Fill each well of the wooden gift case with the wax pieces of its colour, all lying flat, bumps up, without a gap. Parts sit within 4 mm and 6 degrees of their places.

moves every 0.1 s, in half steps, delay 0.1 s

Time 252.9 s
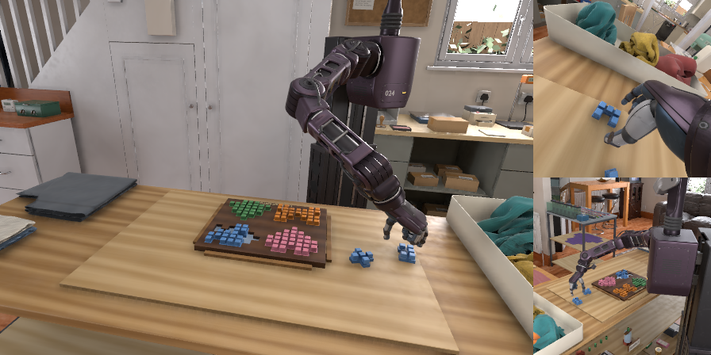C522 R581598403506597525594502467039t512504605i513574605m506537563r492534555l482533550e526527449

R508510499499496498500
hold
hold
hold
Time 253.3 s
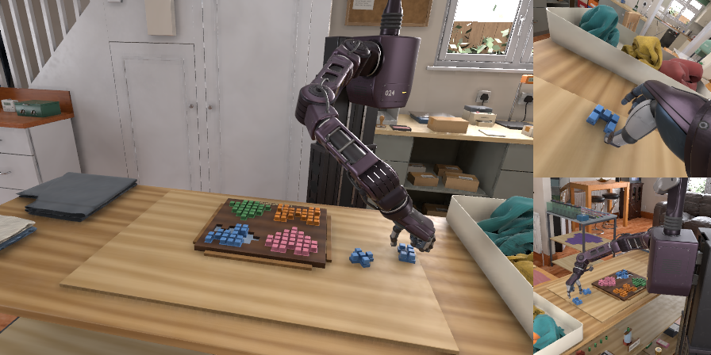C522 R584600401508596525596500471039t512504605i513574605m506537563r492534555l482533550e530530448

hold
hold
hold
R500498504
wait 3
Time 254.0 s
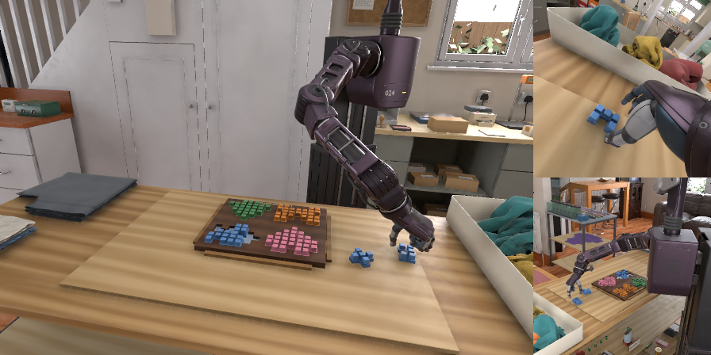C522 R584600402508597525596500471039t512504605i513574605m506537563r492534555l482533550e530530448

R501508502500502500500t500505500i500494500
R500518500t500511500i500488500
R501522502i500488500
R501520502t500510500i500488500
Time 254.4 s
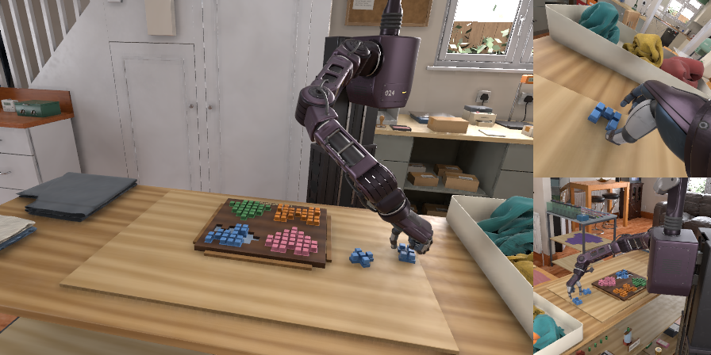C522 R584603401508596525595500470028t512511605i513567605m506537563r492534555l482533550e530531448

R501516502t500509500i500495500
R501510502t500508500i500495500
Rt500500499i500496499
Rt501504499i501491498m500500498r500500499l500500499
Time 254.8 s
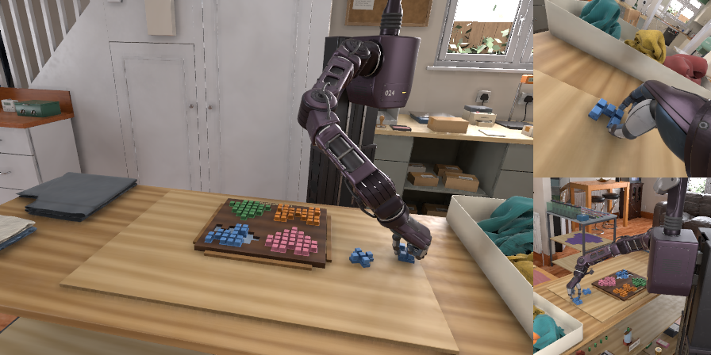C522 R583605402508596525595500470017t513518605i513559605m506537562r492534555l482533550e532533448

Rt501508498i502487497m500500497r500500497l500500498
Rt501510498i501489497
Rt501512497i501489497m500500497l501500498
R501496502m500500497r500500498l501500498
R501488502r500500498
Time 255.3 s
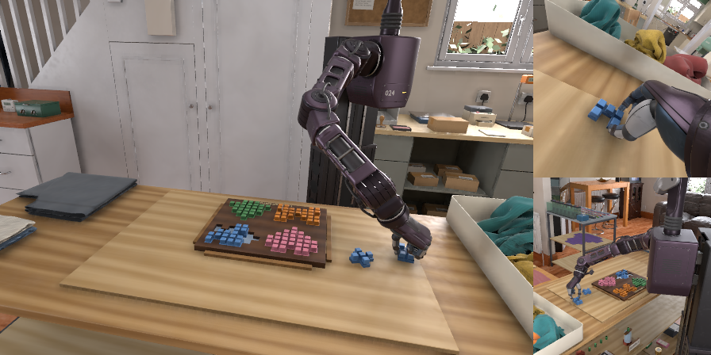C522 R584605402508596525595500470016t513518604i513556605m506537559r492534552l483533547e532533448

R501472502m500500497r500500498l500500498
R501456502
R489456504500504500500t500512498m500500498r500500498l500500498
R470468510500512500500m500500498r500500498
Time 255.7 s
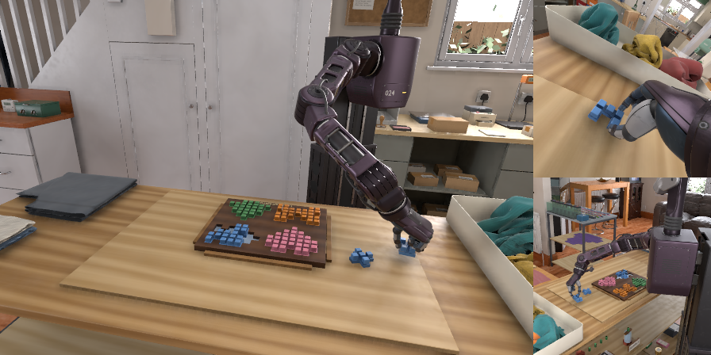C522 R583600401508597525595500470016t513518604i513557605m506537556r492534550l483533545e530531448

R439480515500522500500
R415484523500532500500
R393482528500540500500m500501498r499501499l500501499
R381478532500544500500
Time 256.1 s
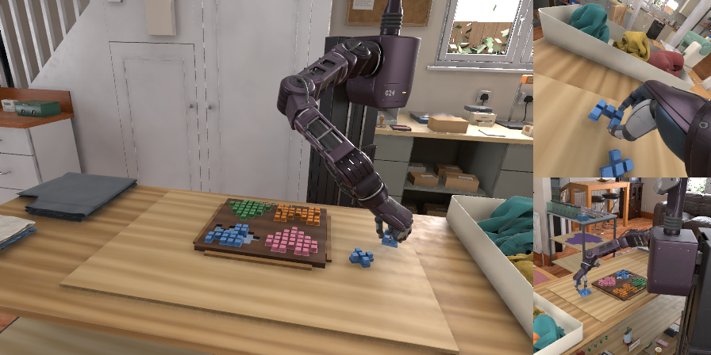C522 R571596404512597523589500455016t512518604i513556605m506537554r492534549l483533544e519526454

R375478532500544500500
R375480532500546500500
R373482531500546500500r500501499l500501499
R374484530500546500500
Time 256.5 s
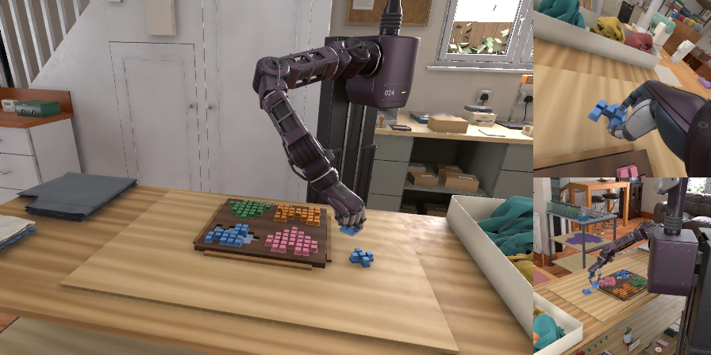C522 R547592410518597518571500430017t512518604i513556605m506538552r491535548l482534543e503515467

R388488527500542500500
R412492522501534502500
R432494518501526502500
R441496515500522500500
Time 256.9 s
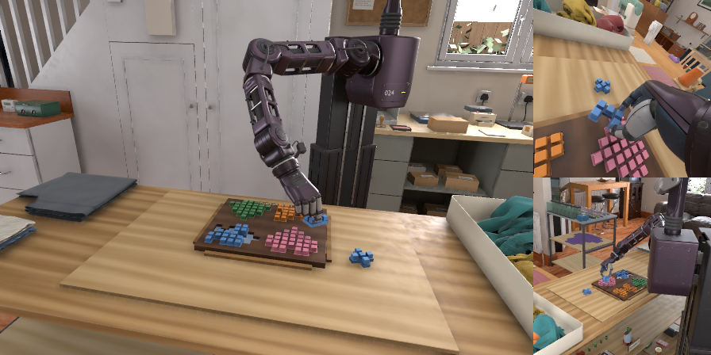C522 R526590415522597513551500414017t512518604i513556605m506538552r492535547l482535543e496504476

R439496515500522500500
R431496515500526500500
R422500520500528500500
R413502524500532500500
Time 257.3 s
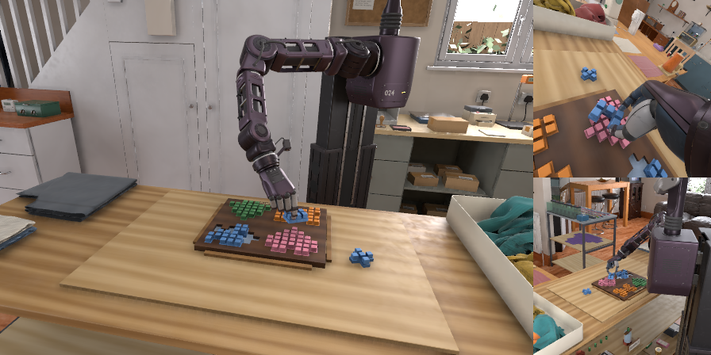C522 R513589417524597509536500407017t512518604i513556605m506538552r492535547l482535543e494502482

R397504528500538500500
R385508531503544501500
R377512532501546502500
R381516530501546502500e493538542
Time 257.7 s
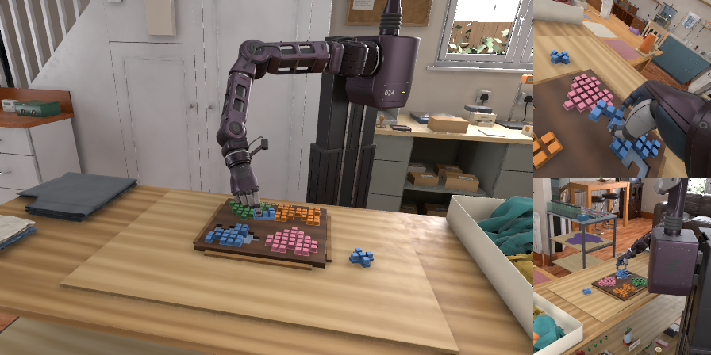C522 R493591422526597503511500401017t512518604i513556605m506538552r492535547l482535543e490505491

R396516526500540500500e496546534
R417516520500532500500e501544523
R441512515501522502500e503534512
R464508508498514501500e504538516
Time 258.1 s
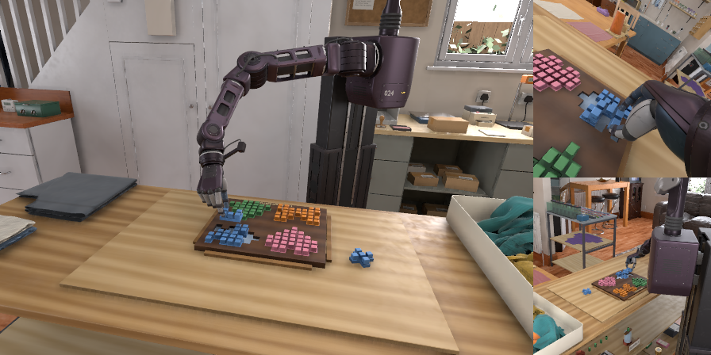C522 R473594427526596496486500401017t512518604i513556605m506538552r492535547l482535543e489512498

R484510502e510568530
R496518501e518588534
R501520502501502502500e516570519
Re510534504
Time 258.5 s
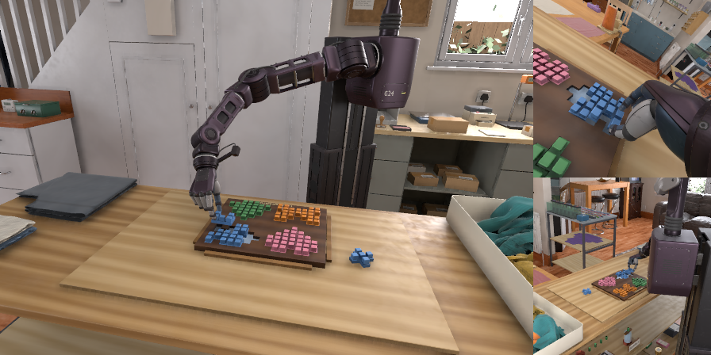C522 R470597427526596494481499402017t512518604i513556605m506538552r492535547l482535543e491524503

hold
R504498499
hold
hold
hold
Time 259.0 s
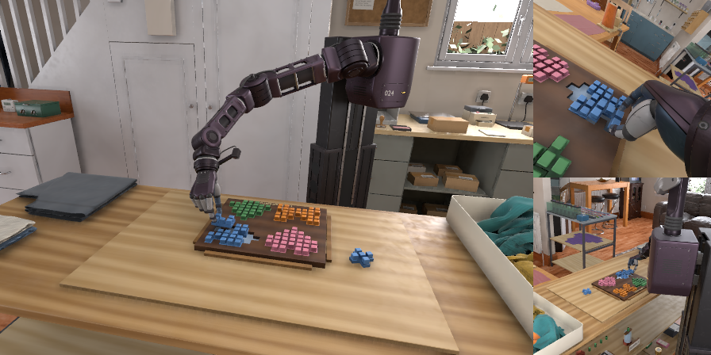C522 R470598427526597495481500402017t512518604i513556605m506538552r492535547l482535543e492528504

hold
R504498500
R506498500
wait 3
R501504497501500497500
R500510496502500495500
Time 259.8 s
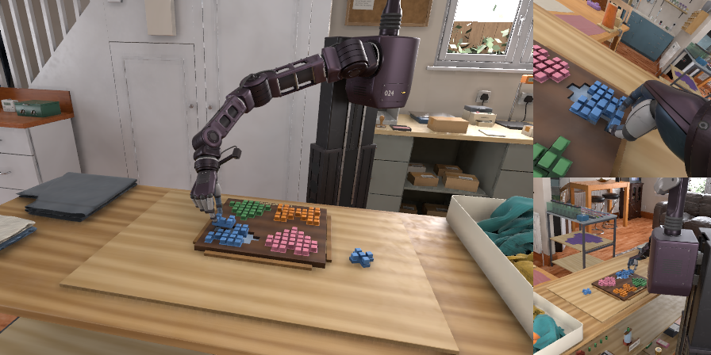C522 R470598427526597495481499402017t512518604i513556605m506538552r492535547l482535543e492527504

R502514495e512528482
R504514499e511530489
R503512501t502512498r500501500e510524494
R503508501e506516493
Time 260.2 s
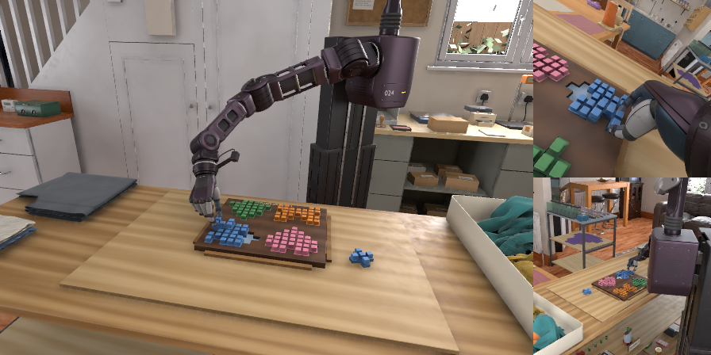C522 R470601427528596496481501402017t512518604i513556605m506538552r492535547l482535543e494531502

R503508501e505518491
R504510500e508522493
R504510500e508520493
R502506499e508516493
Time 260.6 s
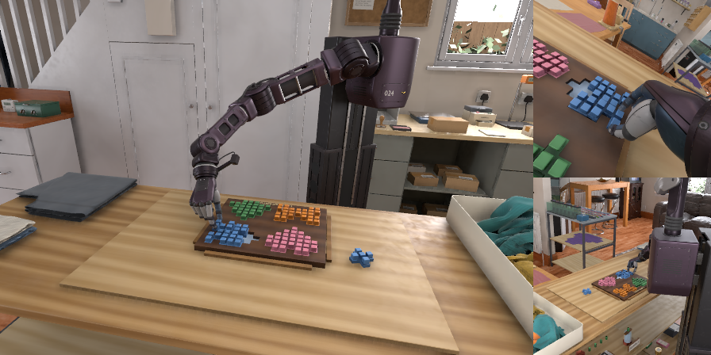C522 R470603427528596496481501402017t513518604i513556605m506538552r492536547l482535543e495535502

hold
hold
hold
R504498500500498500500t501506499i501495499
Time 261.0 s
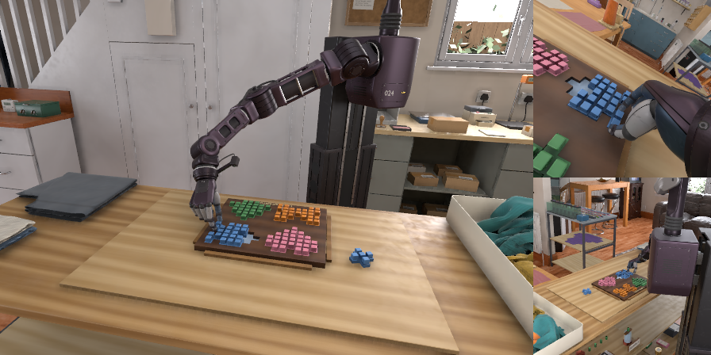C522 R470604427528596496481501402017t513518605i513556605m506538552r492536547l482535543e496536501

R504496500t500499500i500499500
Rt500498500i500502500e506510498
Rt500496500i500504500
R504490500t500491500i500512500m500499502r500500501l500499501
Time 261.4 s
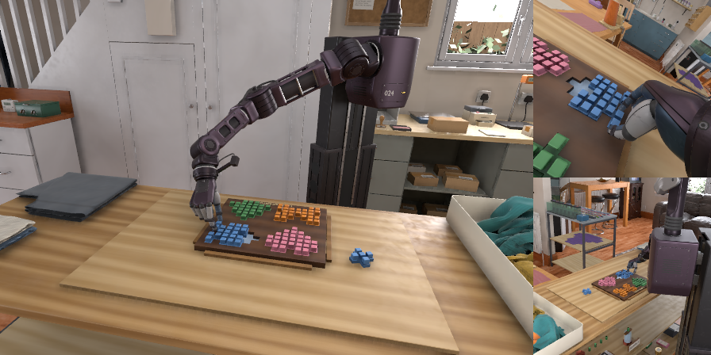C522 R470604427528596496482501402019t513516605i513557605m506538552r492536547l482535543e496537501

R504480500t500479499i500524500m500499506r500500503l500498504e498500505
R502466499t500481500i500522500m500499507r500499504l500499503e496496510
R502458499t500487500m500499506r500497504l501498503e494490513
R502454499t500496500i500510499m499500504r500498505l501499504
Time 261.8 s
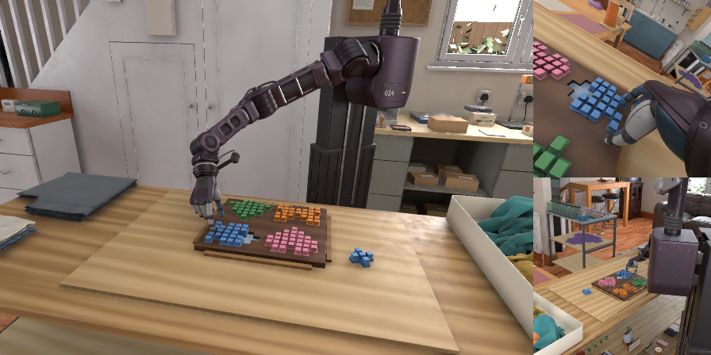C522 R470601427528596496482501402044t513499605i513575606m506537557r492536550l482533545e496537503

R504454499m499500503
R504442500i500501500
R504430500i500499500r500500502
R503428501r500500501l500500501
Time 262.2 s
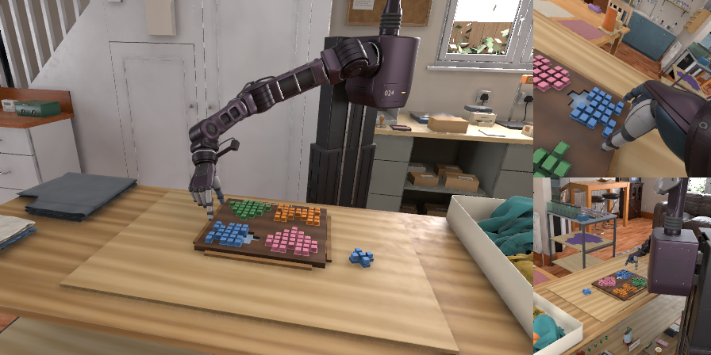C522 R470591427528596496482501402053t513495605i513585605m505537562r492534554l482532549e494532507

R504434499i500499500
R504448499
R504464500
R503480501
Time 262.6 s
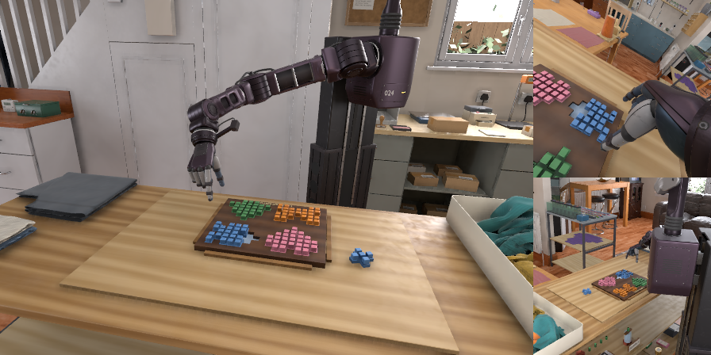C522 R470579427528596496482501402052t513495605i513584605m505537562r492534555l482532550e491526510

hold
hold
hold
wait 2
R504508499e500512496
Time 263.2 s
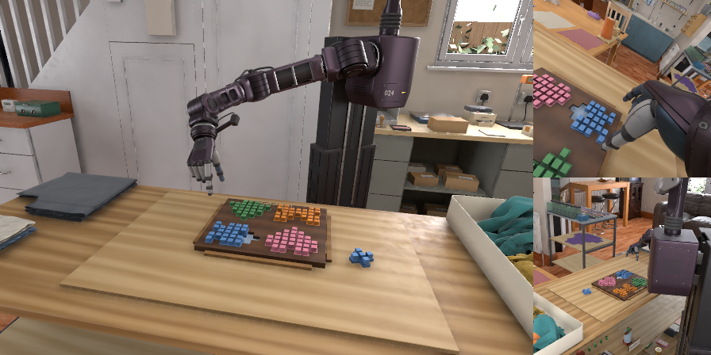C522 R470576427528596496482501402052t513495605i513584605m505537562r492534555l482532550e491525510

R504526499e500528496
R502544499e500544496
R502552499e500550496
R503552501e500552496
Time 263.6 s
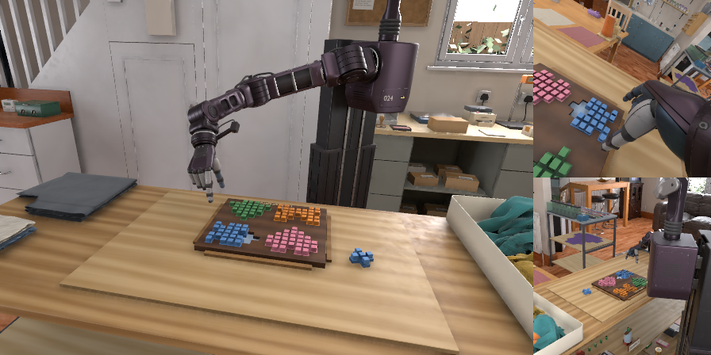C522 R470582427528596496482501402052t513495605i513584605m505537562r492534555l482532550e491529510

R504544500e501548497
R503528501e499536498
hold
hold
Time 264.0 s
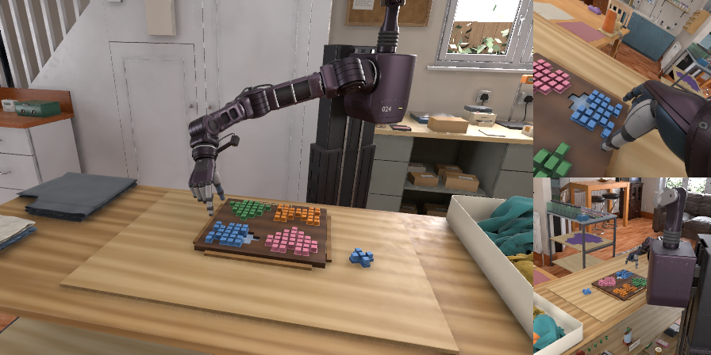C522 R470590427528596496482501402052t513495605i513584605m505537562r492534555l482532550e491538510

hold
hold
hold
R525500492501498502500
R548502485501494504500
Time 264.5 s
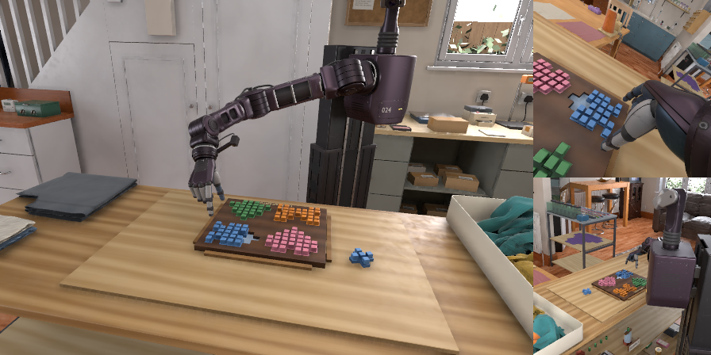C522 R470590427528596496482501402052t513495605i513584605m505537562r492534555l482532550e491539510

R579502477500492506500
R598502470501488508500
R615502465502486510500
R623504462503484512500e496482474
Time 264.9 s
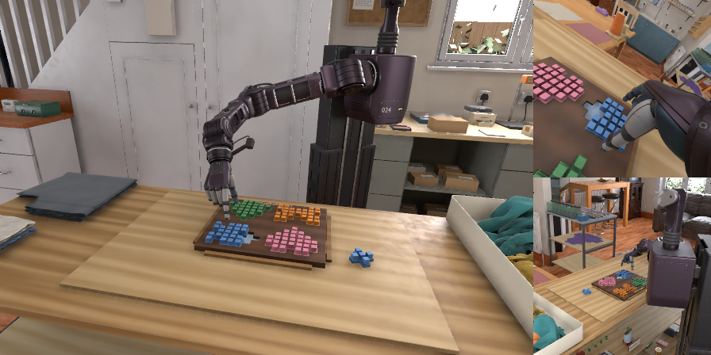C522 R482591423524597498487501401052t513495605i513584605m505537562r492534555l482532550e491537511

R627506462500484511500e498486462
R628506460500484511500e501486448
R629508462500484511500e503476432
R626508461498486512500e507456413
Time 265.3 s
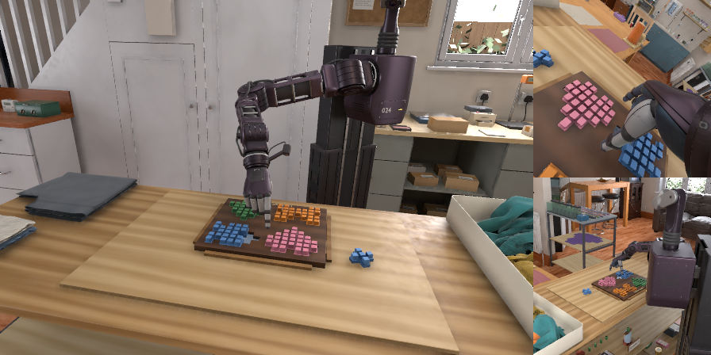C522 R505592416517599501497501400052t513495605i513584605m505537562r492534555l482532550e490533504

R627512462498486512500e514438395
R627514462498484512500e526436382
R628518464500484511500e544450377
R628520464499484509500e556470381
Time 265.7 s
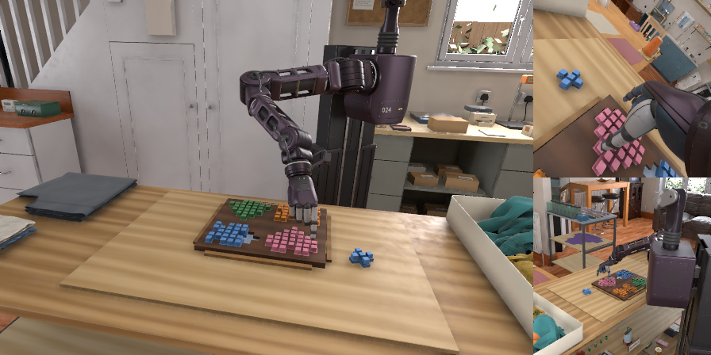C522 R529594408508600501508500400052t513495605i513584605m505537562r492534555l482532550e493523485

R614518468498486507500
R593518474498490507500
R568514482498492505500
R549510487
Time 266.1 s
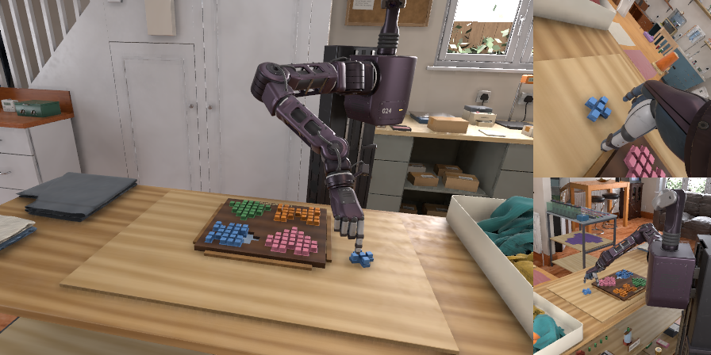C522 R551598402502600501517501401052t513495605i513584605m505537562r492534555l482532550e504518464

R526508494499498503500
R510506498
hold
hold
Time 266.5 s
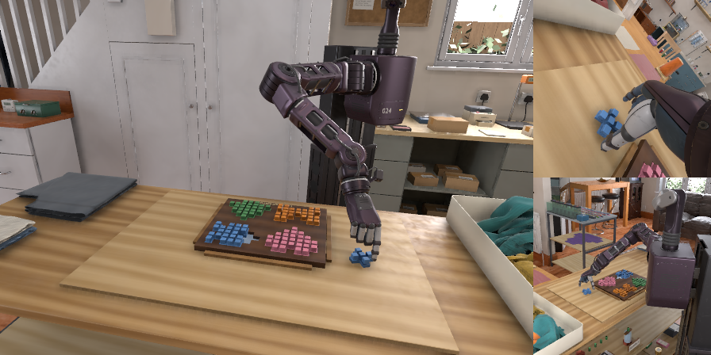C522 R557600400500600500519500402052t513495605i513584605m505537562r492534555l482532550e509518458

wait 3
R501500502
hold
hold
R501508502t500511500i500487500
R500518500
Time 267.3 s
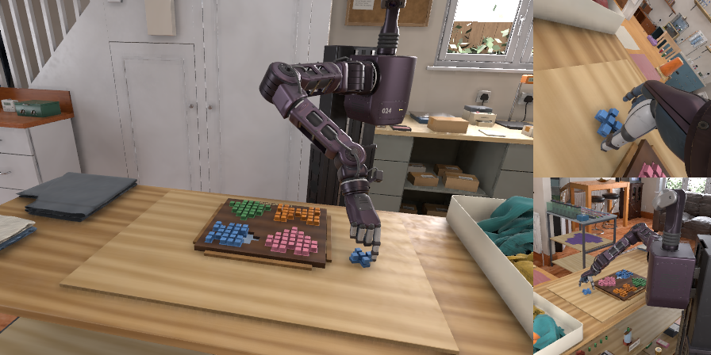C522 R557600400500600500519500402052t513495605i513583605m505537562r492534555l482532550e509518458

R500524500t500510500i500489500
R500520500t500509500i500494500e504518499
R501516502t500509500i500495500
R499510503500502500500t500502500i500495500
